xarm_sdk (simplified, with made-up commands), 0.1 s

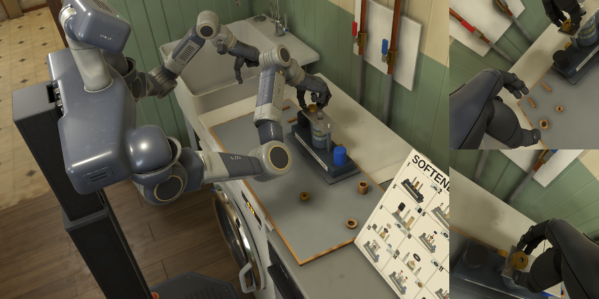R 616 51 1025, 0 0 -100, 99 -11 0, 32, tips 12 23 124, 25 70 125, 7 70 125, -10 41 59, -22 40 54. L 505 253 1065, 0 0 -100, -97 26 0, 60, tips 15 -9 124, 24 -84 125, 7 -85 126, -10 -40 66, -21 -40 59. Base. Camera 44 -940 1839, 20 74 -64, 92 -37 -15
right.set_servo_cartesian([615.7, 50.8, 1025.0, 179.8, 0.2, 83.7])
right.set_gripper_position(285)
right.move_thumb(12.4, 23.0, 124.4)
right.move_index(24.6, 70.4, 125.2)
right.move_middle(6.6, 70.0, 125.1)
right.move_ring(-9.5, 40.6, 58.7)
right.move_little(-21.7, 39.7, 53.8)
left.set_servo_cartesian([504.7, 253.1, 1065.1, -179.9, 0.1, -105.0])
left.set_gripper_position(534)
left.move_thumb(15.1, -8.9, 124.4)
left.move_index(24.0, -83.7, 125.2)
left.move_middle(6.6, -84.6, 125.5)
left.move_ring(-9.6, -40.5, 65.6)
left.move_little(-21.1, -39.5, 59.0)
base.move(0.0, 0.0, 0.0)

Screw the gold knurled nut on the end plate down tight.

right.set_servo_cartesian([615.8, 50.6, 1024.9, 179.8, 0.2, 83.7])
right.set_gripper_position(305)
right.move_thumb(13.9, 21.2, 124.3)
right.move_index(24.1, 70.9, 125.2)
right.move_middle(6.6, 70.5, 125.1)
right.move_ring(-10.0, 41.1, 63.6)
right.move_little(-21.2, 38.8, 57.2)
left.set_servo_cartesian([504.6, 253.0, 1065.1, -179.9, 0.1, -105.0])
left.move_thumb(15.2, -8.6, 124.5)
left.move_index(24.0, -83.6, 125.2)
left.move_middle(6.6, -84.0, 125.6)
left.move_ring(-9.6, -40.6, 65.2)
left.move_little(-21.7, -39.6, 59.0)
